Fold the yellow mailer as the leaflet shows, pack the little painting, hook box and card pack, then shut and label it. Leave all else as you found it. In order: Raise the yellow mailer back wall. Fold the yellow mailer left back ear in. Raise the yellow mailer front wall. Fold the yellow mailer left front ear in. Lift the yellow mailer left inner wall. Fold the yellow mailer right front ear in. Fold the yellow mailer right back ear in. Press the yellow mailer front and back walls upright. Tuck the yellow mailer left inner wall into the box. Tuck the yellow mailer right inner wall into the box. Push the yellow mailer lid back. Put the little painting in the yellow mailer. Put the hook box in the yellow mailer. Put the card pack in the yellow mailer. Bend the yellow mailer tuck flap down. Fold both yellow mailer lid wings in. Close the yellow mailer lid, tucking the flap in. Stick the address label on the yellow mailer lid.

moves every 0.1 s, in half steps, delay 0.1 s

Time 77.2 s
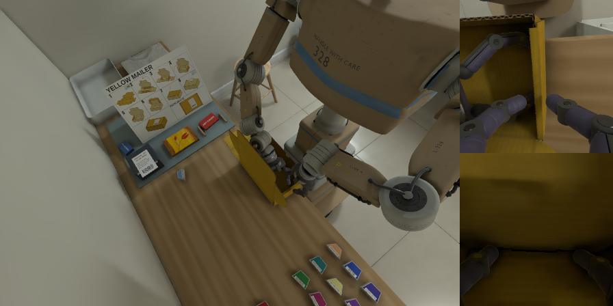C561 R531734330541566437584500554080t500451646i500548646e501660423 L534712326479598505549515414019t500517646i500482647e574622282

L500494500493580511500t500495500i500505500
L500496500493584511500t500495500i500505500
Rt500500499i500499501 L500500500493584511500t500495500i500505500e511486489
L501502502493584511500t500495500i500505500
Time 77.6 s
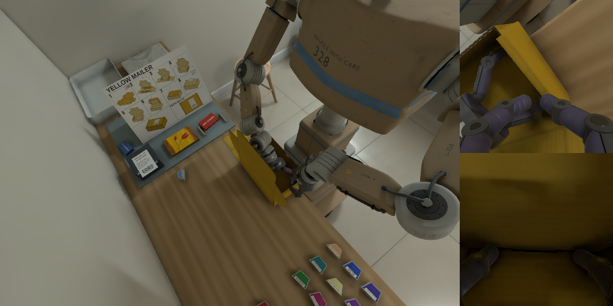C561 R531734330541566437584500554080t500451646i500548646e501660423 L534711326477596514493512401007t500512646i500488647e579620278

L500502503493584511500t500495500i500505500
L500504500493584511500t500495500i500505500
L500506500494584512500t500498499i500504498e492488503
L498506501494578512500t500489495i500517492
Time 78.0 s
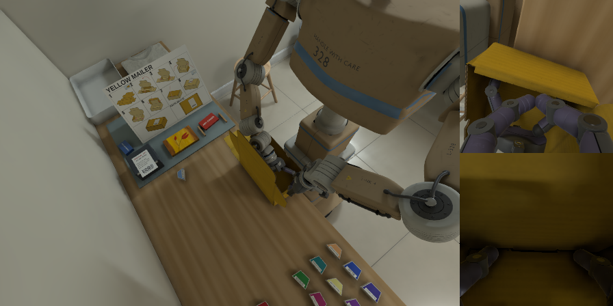C561 R531734330541566438584499555080t500451645i500548647e501660422 L534713326481595524430504429000t500506646i500492647e579616277

Rt500500501 L501508502496548508500t500485492i500522488
L503512500t500492497i500512495
L503514500498502501500t500497499i500505498
L503514500t500494497i500511495
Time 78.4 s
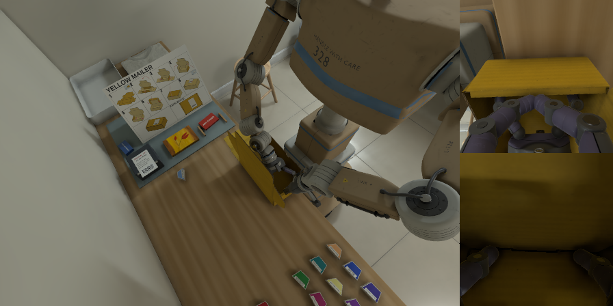C561 R531734330541566437584500555080t500451646i500548647e501660422 L533715326483595526416500446000t500504645i500493646e578616277

Rt500501500 Lt500484492i500526485
L506514501t500476485i500539473
L506512501t500476485i500540472
hold
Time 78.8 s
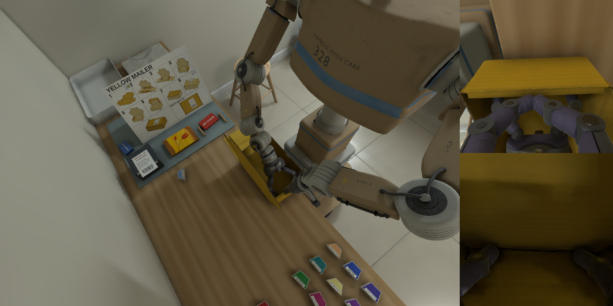C561 R531734330541566437584500555080t500451646i500548647e501660422 L533715326482595525416499446000t500503644i500493646e578617278

hold
L508516501
L507520499
L507522499
Ri500499500 L509524498
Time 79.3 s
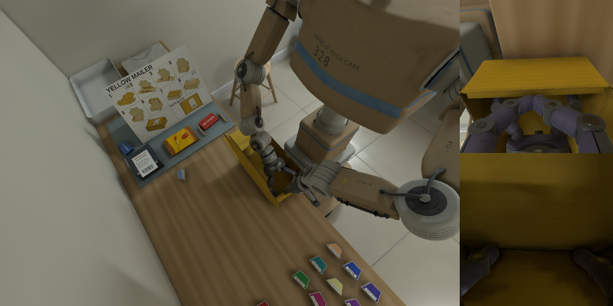C561 R531734330541566437584500555080t500451646i500548647e502660422 L533715326482595526416499446000t500502644i500493646e578617278

L509526498
Ri500499500
hold
hold
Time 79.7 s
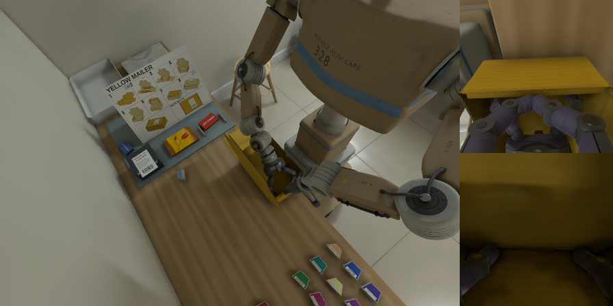C561 R531734330541566437584500554080t500451646i500548646e502660422 L533715326482595526416499446000t500502644i500493646e578617278

L509528498
L512530499
hold
Rt500502501i500499501
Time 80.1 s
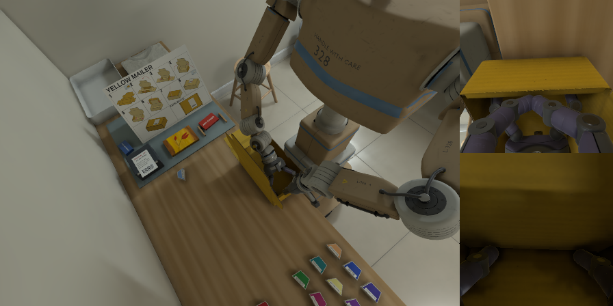C561 R531734330541566437584500554080t500451646i500548646e502660422 L533716326482595526416499446000t500502643i500493646e578617278

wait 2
R489476521505500504500t500505500i500494500 L510522500t500483490i500534478
R476448541509500505500i500495500 L510516500t500507501i500507495
R468430550508500507500i500496500 L508512501t500533504i500472502
R467430556509498508500i500495500e440466547 L508506501t500540504i500459501
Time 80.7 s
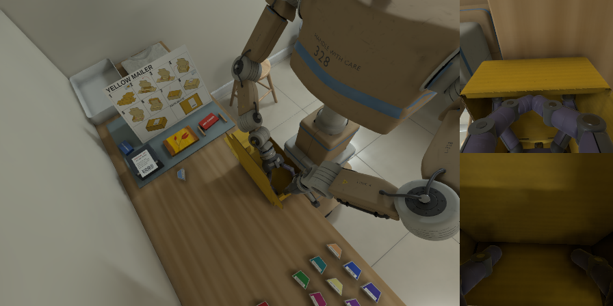C561 R529729334539569439584500554072t500455647i500544647e497659427 L533716326482595526416499446000t500503643i500493646e578617278

R467432559512500509500t500501500i500495500 L504498499t500544504i500459502
R467434556511504511500t500504500 L503492500t500539498i500467499
R478446550506510521500t500505499i500493499 L502484503t500525496i500487498
R487460545502518532500t500517497i500477495 L502482506500500500500t500505499i500497499
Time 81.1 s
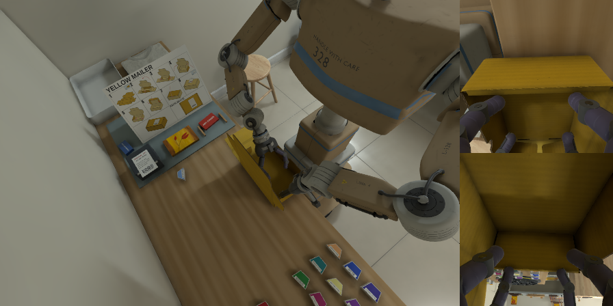C561 R521715345533576444585502553066t500457646i500540647e485652437 L533716326483595525416500446077t500548646i500455647e578617278

R492470542498524537500t500504499i500494499 L497476512t500492501i500502500
R489474541498526540500t500498501i500505501 L489472519503500500500t500489502
R483476549498524540500 L484478528505500504500
R474476558497522538500t500495501 L479490534506500505500
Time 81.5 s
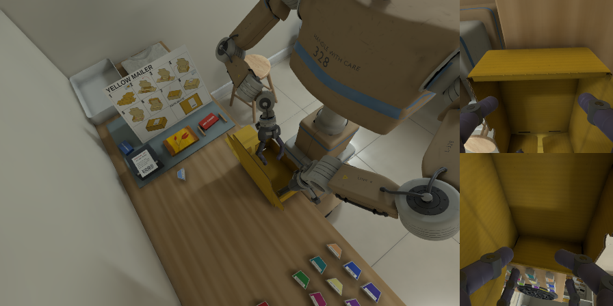C561 R517708355500580441589527537053t500463646i500533646e484653445 L532711329483595527416500445082t500550646i500451646e577615278

R471480563499518531500 L478504540505500504500e476510521
R470486562498512524500 L476516541504500502500
R466492564498504517500i500501500e452436545 L477522538504500502500
R462500568499500508500e451428548 L480526533502500503500
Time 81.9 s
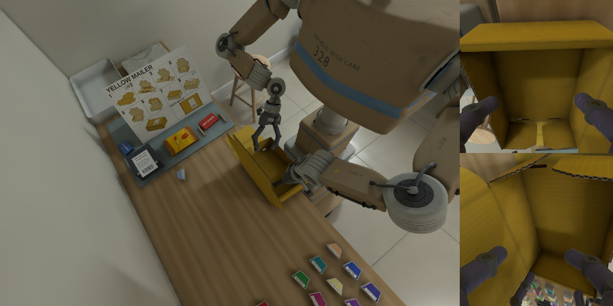C561 R510705368477577441585546527061t500460646i500538647e479647454 L526713337481593530416500446081t500549646i500452646e572618283

R457504572500498503500e473444569 L484530528
R458510576500494500500e493456589 L490532520501500502500
R463518580499490498500e503456599 L497532512
R467526581499488496500 L499534506
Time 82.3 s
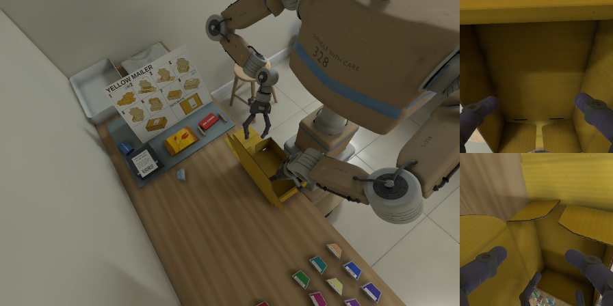C561 R501706382477577441583548529061t500460646i500539647e476638466 L523719342480593531416500446081t500549646i500452646e569623287

R474532581498486494500 L500536503
R483534582499486493500 L500534503
R493536582501488494500 L500534503
R503538582500490497500 L501534504
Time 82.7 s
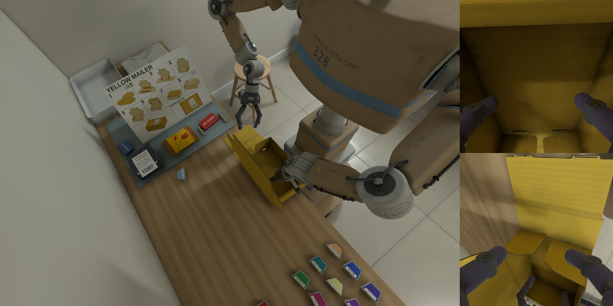C561 R495713399486577438582545537061t500460646i500539647e480629486 L522726343480593531416500446081t500549646i500452646e568628290

R509534569500492500500 L501530504
R507518538 L504526499
L505520496
L505512496t500502500
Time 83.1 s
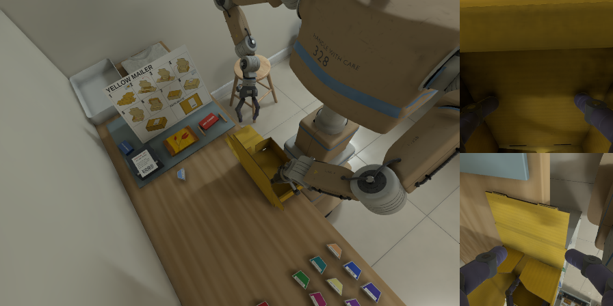C561 R496720413490577437580544541062t500460646i500539647e485627494 L522733344480593532416500446081t500549646i500452646e568633293

Lt500499501i500507501
Lt500495500i500513500
Lt500493500i500515500
Lt500495500i500511501
R503498500 Lt500497500i500507501
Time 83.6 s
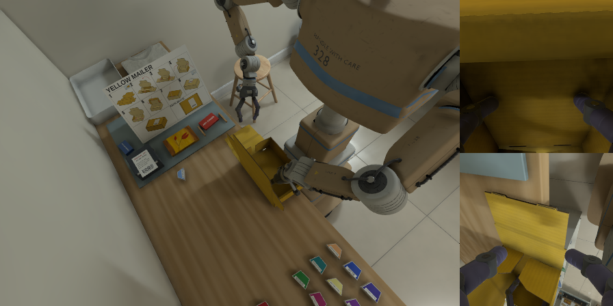C561 R496720413490577438580544541062t500460646i500539647e485627494 L522734344479593532416500446079t500548646i500453645e569633293

R504512499 Li500504501
R506532498 Lt500499500i500503501
R506544495
R506548498501502502500 Li500502501
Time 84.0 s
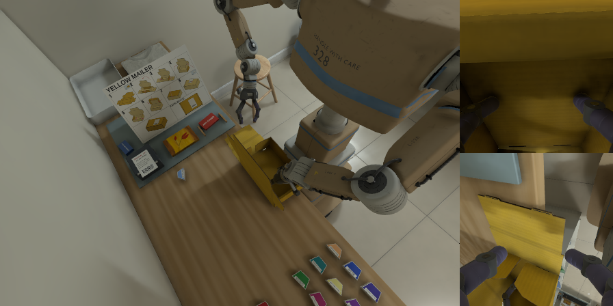C561 R496725413490578438580544541062t500460646i500539647e484629492 L522734344480592532416500446079t500548645i500453646e569633293

R506546498 Lt500500501
R506546498500502500500 Li500501501
R494532492
R476510483
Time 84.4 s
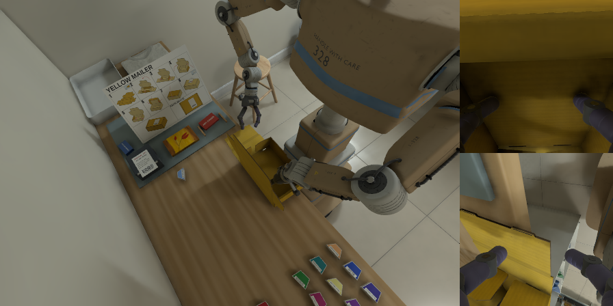C561 R497735413489578438580544541062t500460646i500539647e485637487 L522734344479592532416500446079t500548646i500452646e569633293

R466498476
R463496475
R474476482
R490448490
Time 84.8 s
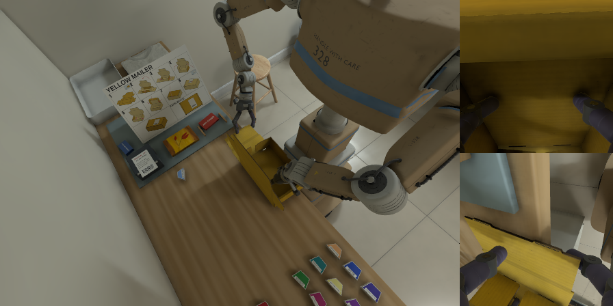C561 R489735408489577438580544540062t500460646i500539647e483637484 L522734344479592532416500446079t500548646i500452646e569633293

R499432493502504499500
R504428489502510496500
R506426482504526489500i500498500
R509430475505542481500i500497500 Li500501501
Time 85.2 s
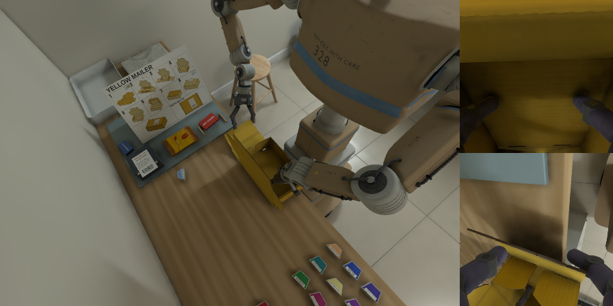C561 R489720406487579440585540534064t500460646i500541647e481629489 L522734344479593532416500446079t500548646i500452646e569633293

R515436468509552475500
R522444460509554473500i500496500
R525452458509550475500i500496500e451486408
R526464459507544479500e447476377
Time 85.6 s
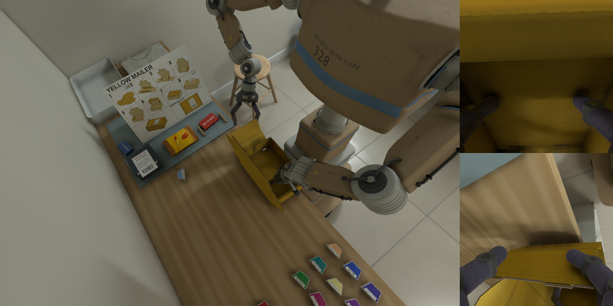C561 R492710400482585450597523504062t500460646i500539647e478627483 L522734344479593532416500446079t500548646i500452646e569633293

R527474463508540481500i500498500e452470350
R526480462509540483500
R528486458509544483500
R528492455508546478500i500501500
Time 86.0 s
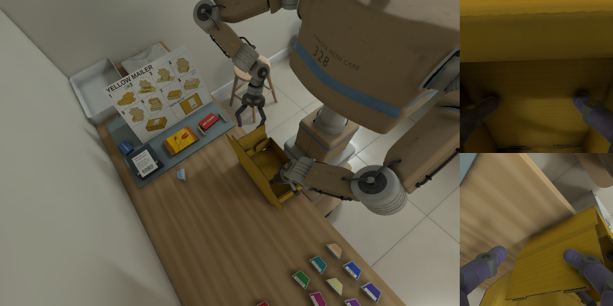C561 R498705392481589459597510476059t500460646i500537647e468622454 L522734344479593532416500446079t500547646i500452646e569633293

R528498455503548472500
R530506457499552466500i500502500
R528520461497552464500
R522530463501552466500i500503500
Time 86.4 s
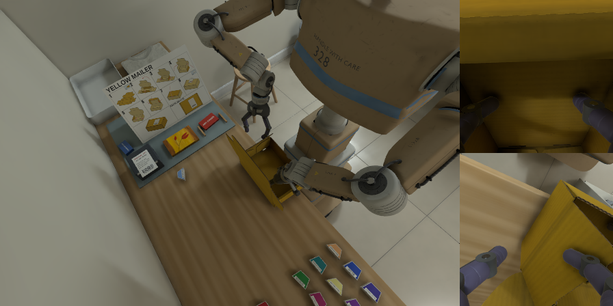C561 R504706382488593466582490443059t500460646i500536646e470619433 L522734344479592532416500446079t500547646i500452646e569633293

R516538465508548471500
R511542469512540476500i500505501
R502548476510526487500i500506501
R492548483509510498500i500506501e516520475
